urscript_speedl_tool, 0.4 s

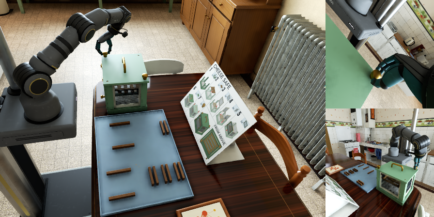R -250 662 1099, 0 100 0, -94 0 -33, 23, tips 12 21 104, 18 57 105, 3 56 105. Base. Camera 889, 6 69 72, 100 -8 0

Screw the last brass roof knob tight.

speedl(in_tool([0.000, 0.002, 0.001, 0.01, 0.00, 1.91]), a=5)
rq_move(233)
set_thumb([0.000, 0.007, -0.001])
set_index([-0.001, -0.008, 0.000])
set_middle([0.000, -0.003, 0.001])
set_base([0.000, 0.000, 0.000])
